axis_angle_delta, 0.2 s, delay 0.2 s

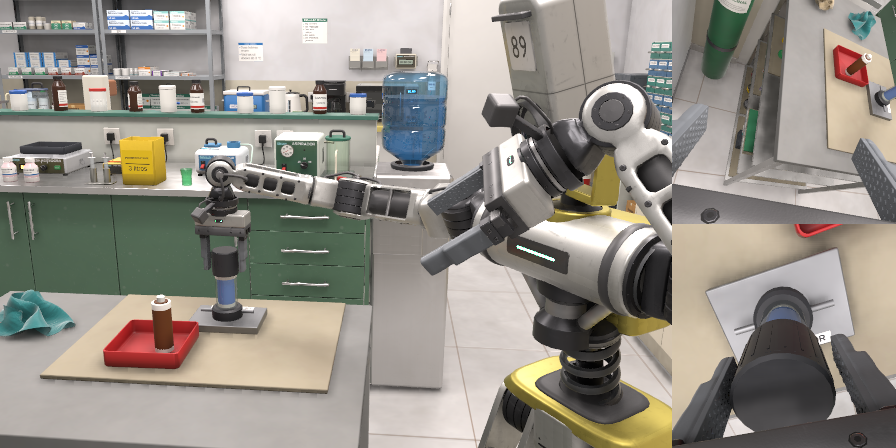R 379 -631 149, 0 0 -100, 78 -62 0, 69. L 384 110 416, 49 -63 -60, -61 -74 28, 110. Base. Camera 796 627 603, -47 -84 -27, -88 48 0

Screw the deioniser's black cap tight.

right position: 0.0 0.0 0.0; rotation: 0.00 0.00 1.00 43.4; gripper: 2.9
base: 0.0 0.0 0.0
